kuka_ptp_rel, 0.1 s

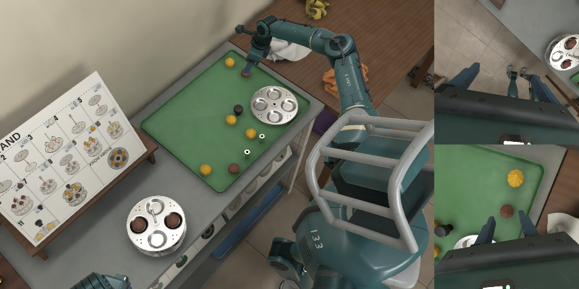R joints 94 76 -121 52 117 -57 -34, 436 -674 68, 26 0 -97, 4 -100 0, 50. L joints 112 52 -97 86 103 -101 35, 495 308 303, 0 0 -100, 0 -100 0, 110. Torso joints 398. Base. Camera 232 401 1292, 15 -49 -86, -96 -28 -1

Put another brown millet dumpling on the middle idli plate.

R: PTP_REL {A1 -0.08, A2 -0.09, A3 -0.01, A4 -0.15, A5 0.12, A6 0.00, A7 -0.08}
L: PTP_REL {A1 -0.02, A2 -0.07, A3 -0.01, A4 -0.07, A5 0.00, A6 0.00, A7 -0.01}
